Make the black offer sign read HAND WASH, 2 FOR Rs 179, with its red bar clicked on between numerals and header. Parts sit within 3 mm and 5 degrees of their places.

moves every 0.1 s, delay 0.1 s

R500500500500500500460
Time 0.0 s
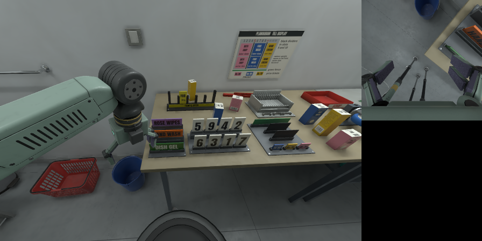C539 R458585314483599502576512564120e416541242

R502498501500500500460
R505495503500500500460e498502510
R508491506500500500460e498501515
R509490508500500500460e499500518
R507492505500500500460e499501515
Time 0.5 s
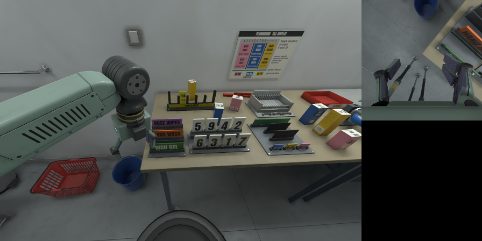C539 R461583315483599502576512564092e415542245

R504496503500500500460
R501499500500500500460
R500500500500500500461
hold
hold
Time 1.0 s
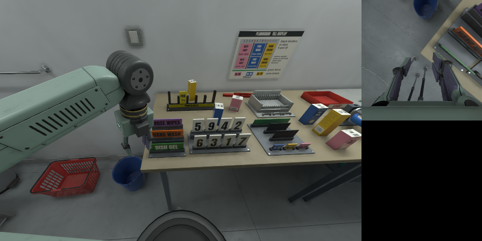C539 R462581317483599502576512564046e415542249

hold
hold
R501499500
R503496502501501500500
R507491506502503499500
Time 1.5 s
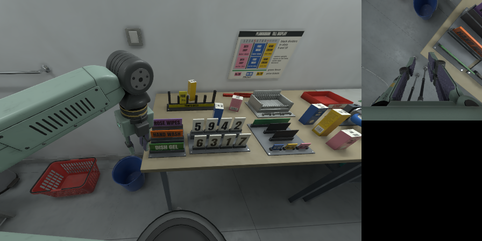C539 R463581317483599502576512564030e415542249

R512486510504505497500e500502512
R517479513505507496500e500503518
R523472515507508495500e501502522
R529466516508511494500e502500526
R534460516509513492500e503500530
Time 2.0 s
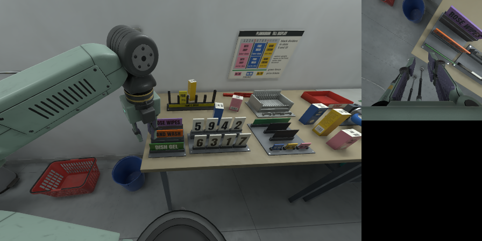C539 R471570322490599512583501556030e416541256

R539454513510515491500e505500534
R543449509510517489500e508500537
R546444502510519487500e510501540
R545440496510521485500e513501542
R545436488511524484500e516502544
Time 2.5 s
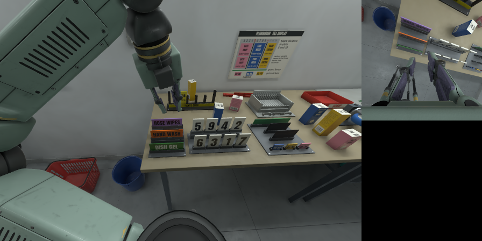C539 R492544326515595528593477527030e419541274

R541435480510526482500e519503545
R536434472509528481500e522503545
R527434466508529479500e526503545
R518435461507531478500e530504545
R507439459505532478500e533504544
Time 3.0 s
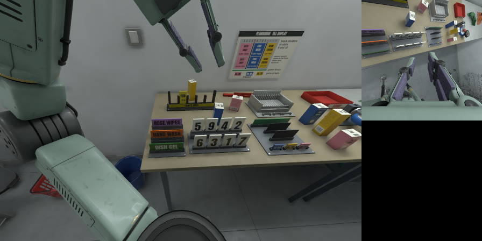C539 R510510313558578525582447478030e430541296

R496443459504534477500e536504542
R485449463503534477500e538505539
R475455469502535478500e540506536
R468462476501535478500e542505533
R463469484500535479500e543506530
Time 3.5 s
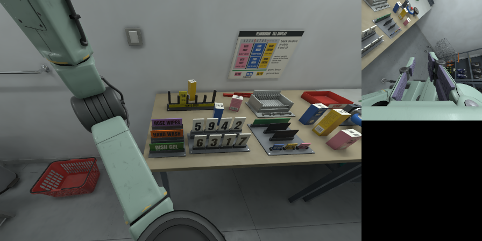C539 R504483295586548484530426439030e448543316

R460476493499534480500e544506527
R460482502499532481500e541505522
R461488509498530482500e541506519
R464494516497528483500e541505517
R470498520497525486500e537505513
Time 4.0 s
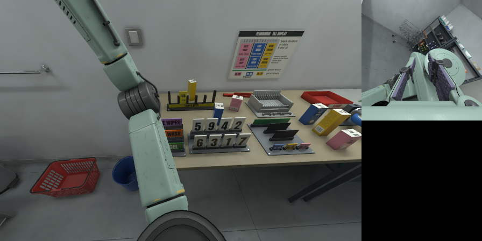C539 R483473294575518436467426442030e470546328

R475501522498523487500e532504509
R480502522498520489500e528503507
R484503521498517490500e524503505
R488504518498514492500e519502505
R492504514499511494500e515502503
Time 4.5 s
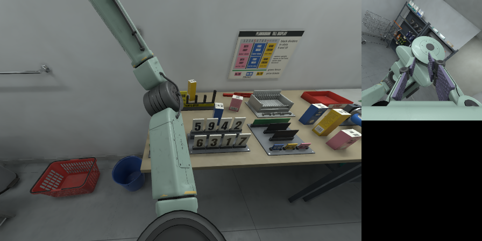C539 R472474305549501413435434463030e485548333

R495502509499507497500e510500501
R498501504
hold
R500500500500500500500
hold
hold
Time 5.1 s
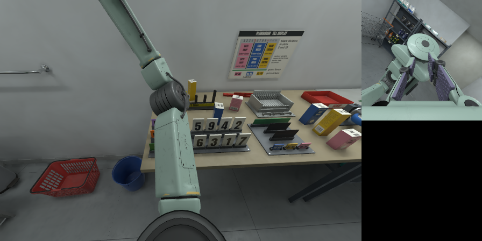C539 R470474309541498409429436469030e490548334

hold
R500500499501501499500
R499500496502504497500
R498501493503507495500
R497503490503510494500
R495504488504513492500
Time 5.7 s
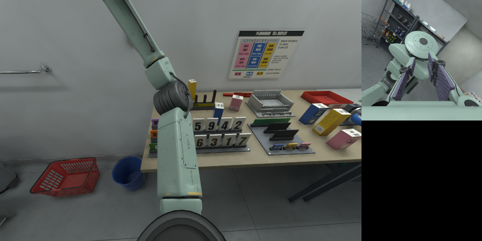C539 R470475307535499406424441473030e493548334

R493506487506515491500
R490509487507518489500e536496497
R487514488507521487500e543497495
R484519490507524486500
R482524493507526485500
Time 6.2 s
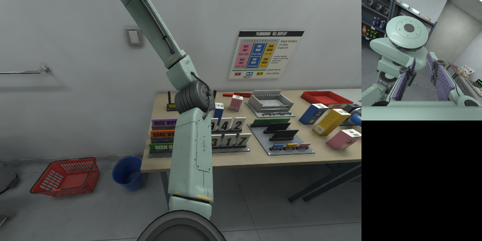C539 R465480300505505400409459494030e509547333

R480528498507528485500e550498486
R480534504507530484500e554497481
R482539510507530484500e553497477
R484545516507531484500e553498473
R488549522507531484500e551497469
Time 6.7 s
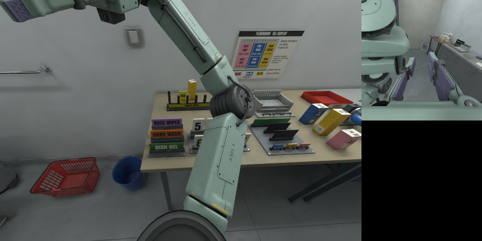C539 R455497302459521411409484538030e534547325

R493551526506531485500e549497466
R499554529506531485500e547497462
R505556531506530486500e543497459
R511555532505528486500e538497458
R517553530505526487500e533497458
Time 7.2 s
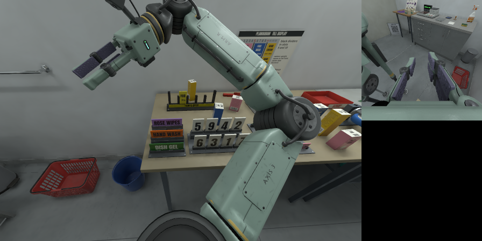C539 R454525316428544446439499579030e558546307

R521551528505524488500e530497457
R524548524504522489500e525497458
R525545521504520490500e521497460
R525540518503517491500e517497463
R524535514503515492500e513497466
